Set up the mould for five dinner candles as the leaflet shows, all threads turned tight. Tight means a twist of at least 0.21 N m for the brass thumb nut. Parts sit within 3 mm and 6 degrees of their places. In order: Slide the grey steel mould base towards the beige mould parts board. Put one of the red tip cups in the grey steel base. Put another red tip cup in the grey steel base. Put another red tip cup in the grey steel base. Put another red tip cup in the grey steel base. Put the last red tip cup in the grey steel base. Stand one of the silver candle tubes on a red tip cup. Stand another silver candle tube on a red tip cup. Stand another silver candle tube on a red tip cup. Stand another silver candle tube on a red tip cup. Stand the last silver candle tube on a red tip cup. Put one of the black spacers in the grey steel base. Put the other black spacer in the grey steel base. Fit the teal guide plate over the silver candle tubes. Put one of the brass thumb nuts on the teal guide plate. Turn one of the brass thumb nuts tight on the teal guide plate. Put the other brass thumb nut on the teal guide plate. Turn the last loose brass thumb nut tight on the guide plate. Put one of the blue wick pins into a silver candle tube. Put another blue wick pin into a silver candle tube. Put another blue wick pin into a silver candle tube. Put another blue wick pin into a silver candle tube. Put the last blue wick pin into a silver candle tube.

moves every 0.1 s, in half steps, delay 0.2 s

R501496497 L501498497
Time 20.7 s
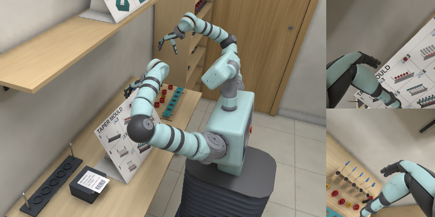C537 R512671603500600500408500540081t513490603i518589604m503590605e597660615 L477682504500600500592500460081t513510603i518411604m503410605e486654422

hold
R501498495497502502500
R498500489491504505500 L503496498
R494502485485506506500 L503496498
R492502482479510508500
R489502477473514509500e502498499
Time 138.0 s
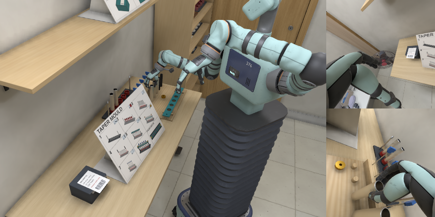C537 R492736611501600500410500456023t513522605i518557605m503557605e581710616 L526628450501600500586500550081t513510603i518411604m503410605e607591420

R502494499t500499499i500500499m500495500
R502482499t501506499i500497499m501500500
R502468499t501514497i500494498m501499499
R502458499t502519494i500490497m500498498e495492515
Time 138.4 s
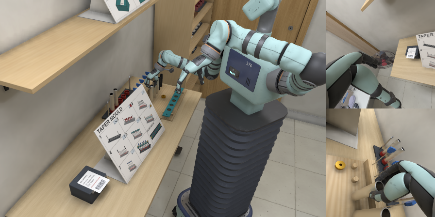C537 R492735611500600500410500455021t512521605i518555605m503553605e581709617 L526628450501600500586500550081t513510603i518411604m503410605e607591420

R503456501t501518495i499488497m500495498
R503470501m500494498
Ri499487496
R502496499t502516495
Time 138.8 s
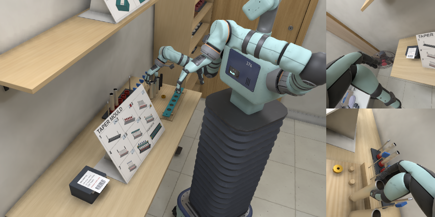C537 R492727611500600500410501455018t512525604i518555606m503555605e579707620 L526628451501600500586500550081t513510603i518411604m503410605e607591420

hold
R502496499
hold
R502484499499504503500
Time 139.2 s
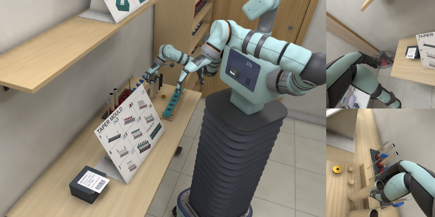C537 R492727611500600500410500455018t512524605i518554606m503555605e579707621 L526628451501600500586500550081t513510603i518411604m503410605e607591420

R502464499498508501500
R499440498500512500500
R495420499500516500500e474476538
R488408500498520501500e461470544
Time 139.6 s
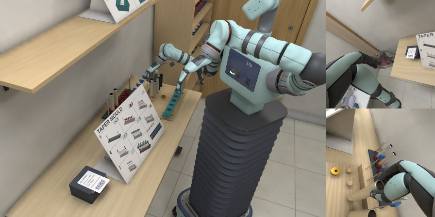C537 R492721611500600500409500459018t512524605i518554606m503555605e578705624 L526628450501600500586500550081t513510603i518411604m503410605e607591420

R480402498498524501500e450458550
R466406494500524500500e437448551
R452418493500520500500e425444542
R438438493498518501500e421456523
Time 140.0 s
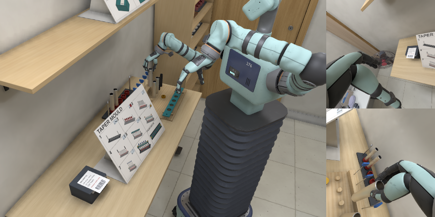C537 R488701611499600499403499475018t512524605i518554606m503555605e567696635 L526628451500600500586500550081t513510603i518411604m503410605e607591420

R426466488498516501500e421474500
R418496488499514503500
R417524486499510503500
R421546484499506503500
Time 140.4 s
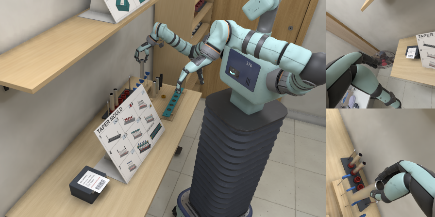C537 R472691609500600499401499488018t512524605i518554606m503555605e549689636 L526628451500600500586500550081t513510603i518411604m503410605e607591420

R428560484
R440570484
R447578485
R456582484499498503500
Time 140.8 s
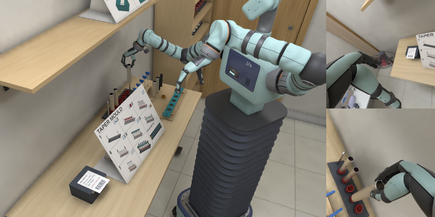C537 R454703606499600498400499492018t512524605i518554606m503555605e540693626 L525628450501600500586500550081t513510603i518411604m503410605e608591420

R466582485499496503500t503517495e493528460
R477572488499496503500
R488556491499496503500
R497532495
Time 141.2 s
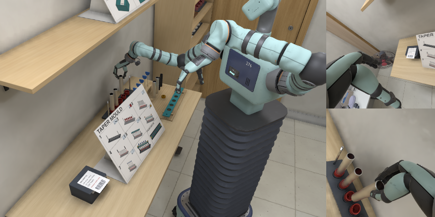C537 R445721603499600497400499491018t512524605i518554606m503554605e538698619 L526628451501600500586500550081t513510603i518411604m503410605e608591420

R502512496
R503502498501500502500
hold
hold
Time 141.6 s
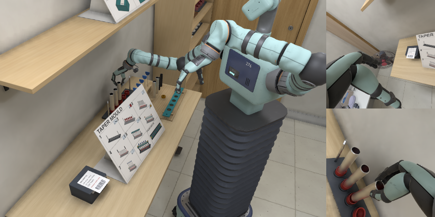C537 R443727602498600497401498489018t513524605i518554606m503554605e538699617 L526628451501600500586500550081t513510603i518411604m503410605e608591420

hold
R503496498501500497500
R504500500
R504506500
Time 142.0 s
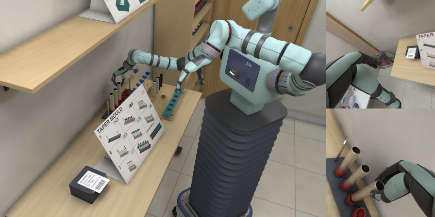C537 R443727602498600498401498489018t513524605i518554606m503554605e538699617 L526628450501600500586499550081t513510603i518411604m503410605e608591420

R503508498
R502506499
R503506501
R503504501
